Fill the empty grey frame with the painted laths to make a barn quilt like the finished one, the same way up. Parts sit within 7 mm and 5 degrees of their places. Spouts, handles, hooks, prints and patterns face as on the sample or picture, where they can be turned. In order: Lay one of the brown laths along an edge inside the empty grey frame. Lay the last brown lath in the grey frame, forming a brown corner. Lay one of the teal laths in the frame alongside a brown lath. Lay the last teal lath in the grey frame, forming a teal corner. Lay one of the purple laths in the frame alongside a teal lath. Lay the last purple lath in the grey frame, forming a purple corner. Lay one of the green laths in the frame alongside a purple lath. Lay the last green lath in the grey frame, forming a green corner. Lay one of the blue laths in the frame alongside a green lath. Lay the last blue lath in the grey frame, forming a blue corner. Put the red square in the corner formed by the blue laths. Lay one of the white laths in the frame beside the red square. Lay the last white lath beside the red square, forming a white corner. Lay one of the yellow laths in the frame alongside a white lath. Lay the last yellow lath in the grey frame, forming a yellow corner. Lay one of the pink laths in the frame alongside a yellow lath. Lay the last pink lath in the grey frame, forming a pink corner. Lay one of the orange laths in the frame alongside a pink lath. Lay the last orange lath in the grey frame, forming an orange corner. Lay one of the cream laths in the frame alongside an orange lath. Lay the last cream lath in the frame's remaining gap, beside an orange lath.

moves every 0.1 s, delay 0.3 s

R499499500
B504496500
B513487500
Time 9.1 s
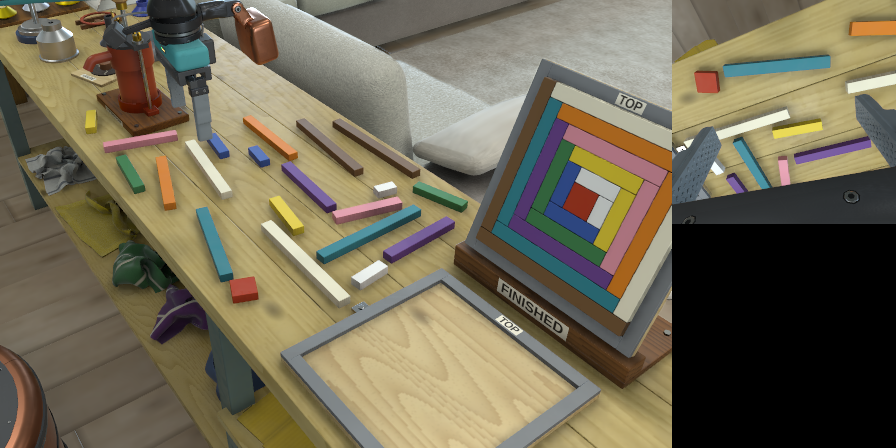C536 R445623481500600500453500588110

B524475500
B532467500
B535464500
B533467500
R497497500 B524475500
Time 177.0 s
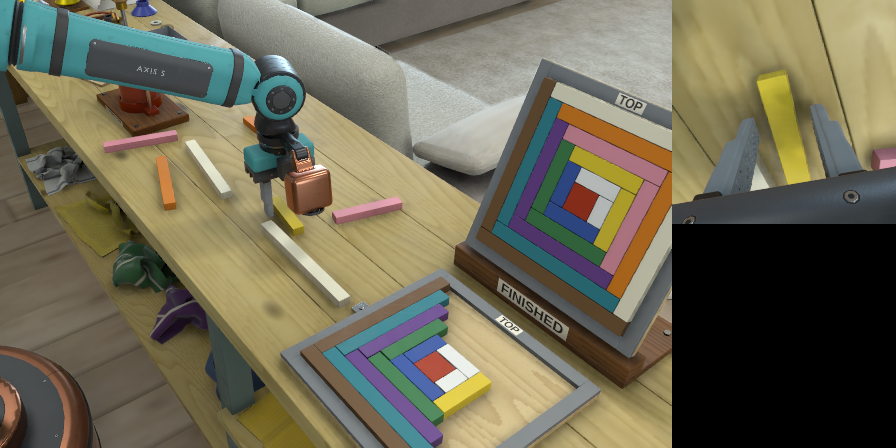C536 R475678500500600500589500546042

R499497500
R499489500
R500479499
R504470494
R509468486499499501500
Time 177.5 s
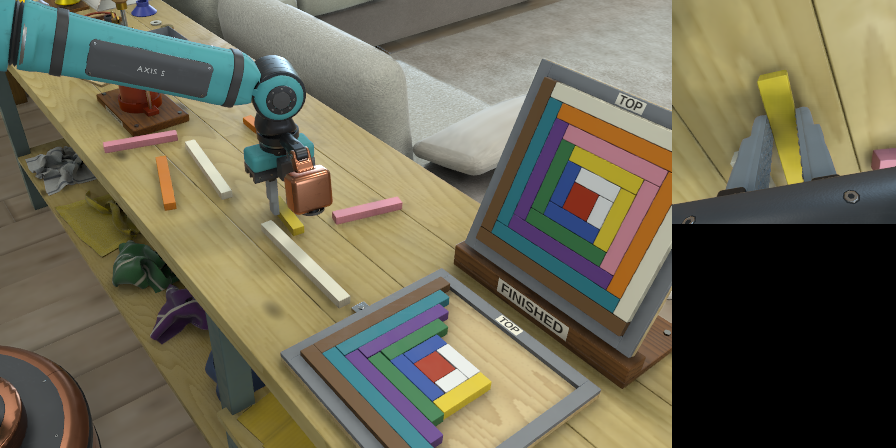C536 R475678500500600500589500546020

R518472476499498502500
R526478466498498503500
R533485457498498504500
R537491452498498504500
R539495449498498503500
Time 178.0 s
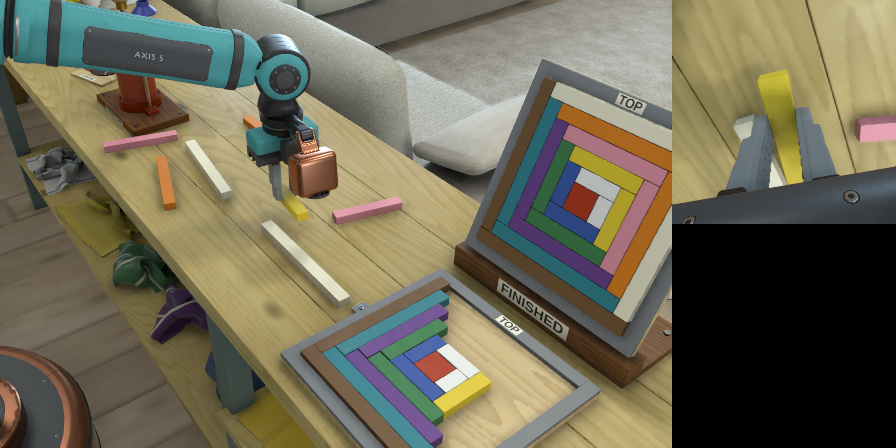C536 R479666495498600499588502547020

R539497449498498503500
R539498448498498502500
R539499449498498503500
R540499449497498503500
R540499449497498503500
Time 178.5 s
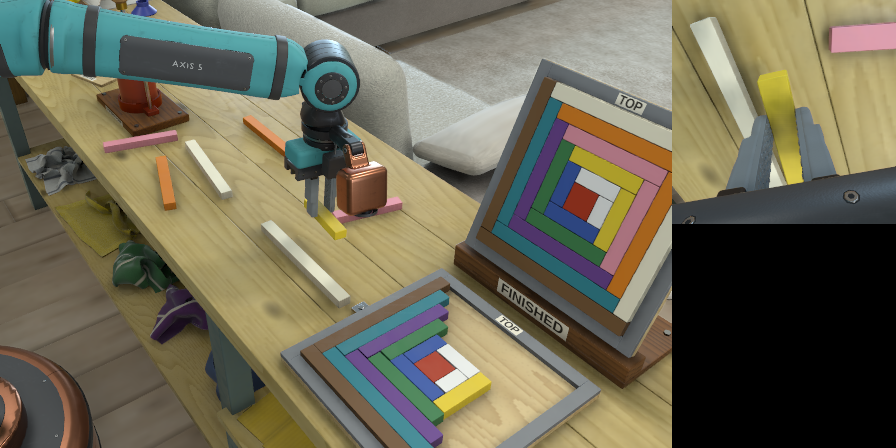C536 R494664476493600497586507550020

R540498449497498502500
R539498449498498502500
R539499449498498503500
R539500449498498503500
R539502449497498503500
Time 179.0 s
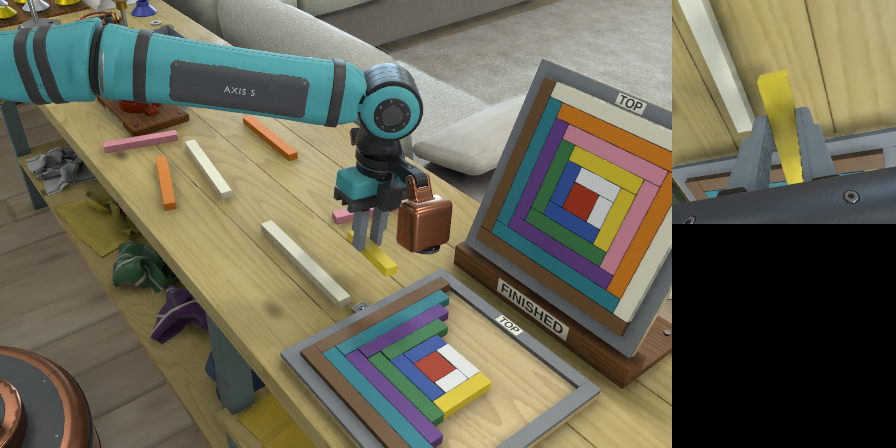C536 R514663451489599493584513552020

R539502450497497503500
R537504452
R535506455498498503500
R528507461498498503500
R523508469497498503500
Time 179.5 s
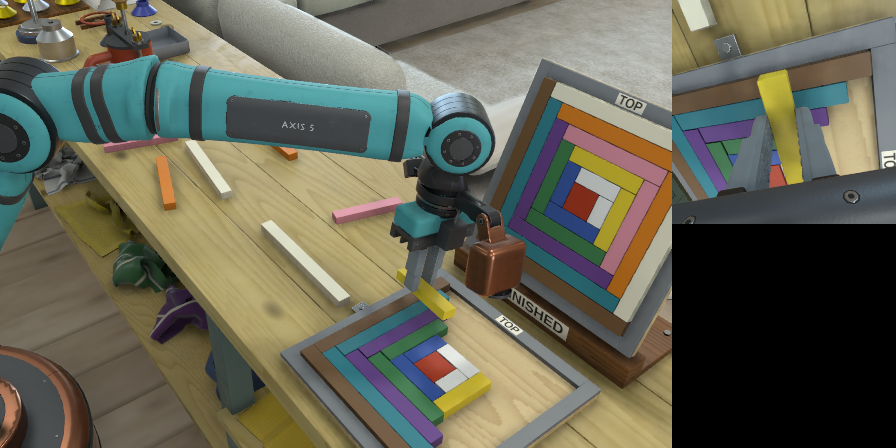C536 R529664431485598490582518554020

R515508479
R508507488498499501500
R503504494
hold
hold
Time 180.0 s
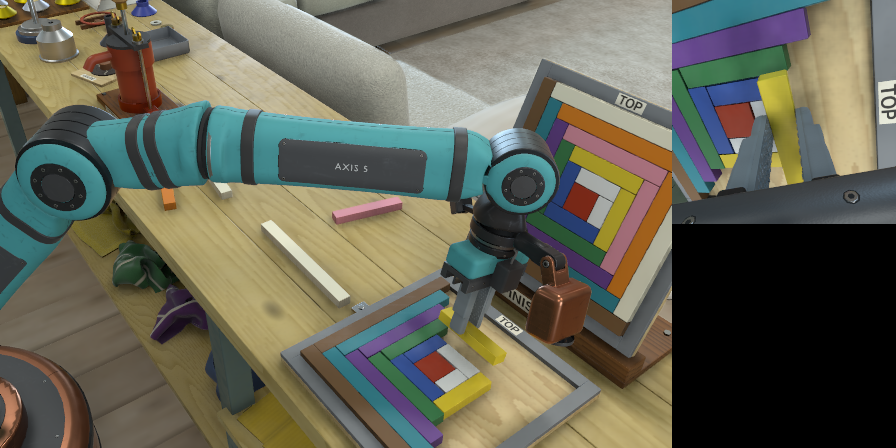C536 R542668415481597487579523556020

hold
R499505501499499501500
R498510501
R497514502
R495512501
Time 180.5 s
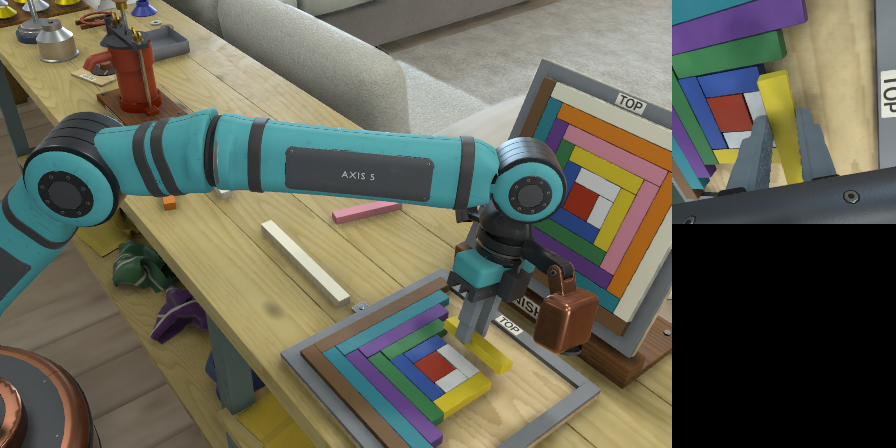C536 R543669414480597486579524556020

R495508501
R496504501
R497501501
hold
hold
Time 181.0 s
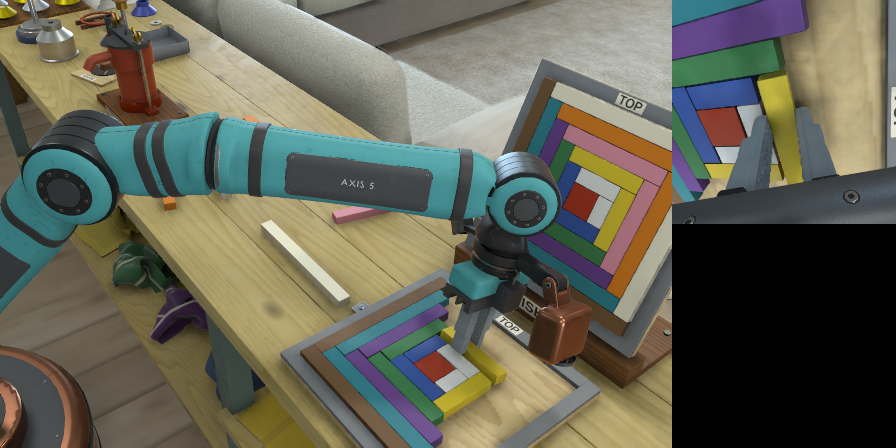C536 R542675414479597485578525557020

hold
R499499500500500500522
hold
hold
hold
R496497498
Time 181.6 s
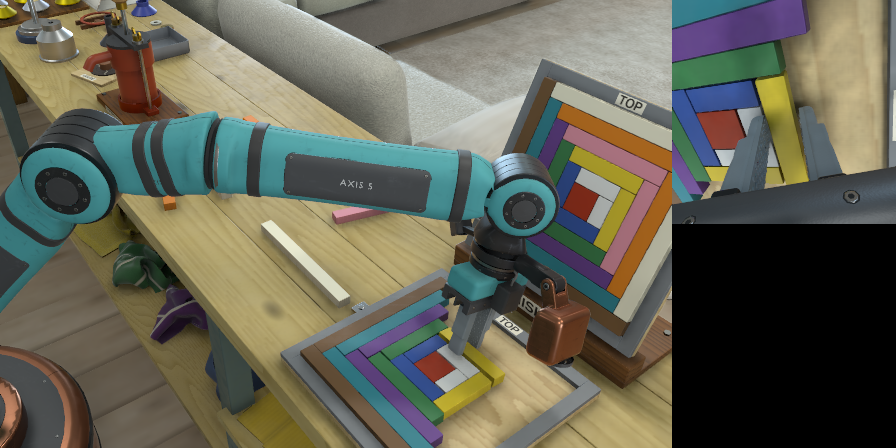C536 R542676414479597485578525557043

R491498495
R489498494
R491498496
R496498498
hold
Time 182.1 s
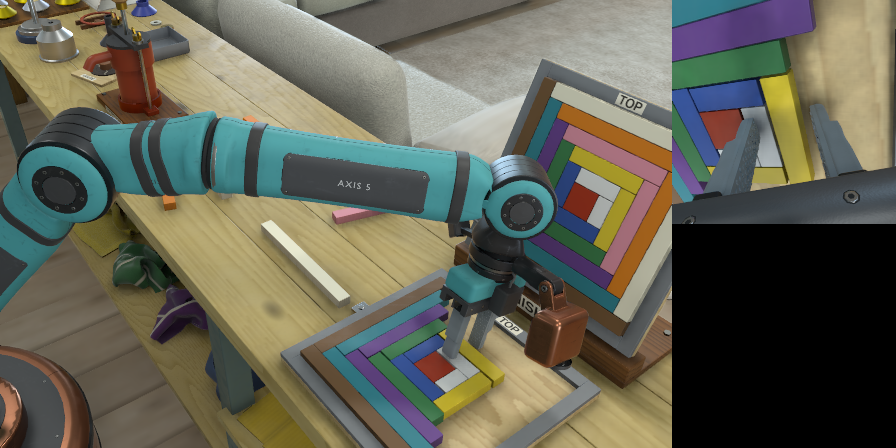C536 R540675413479597485578525557042

hold
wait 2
R501496502
R502493503
R502488503
R500483503500499500500
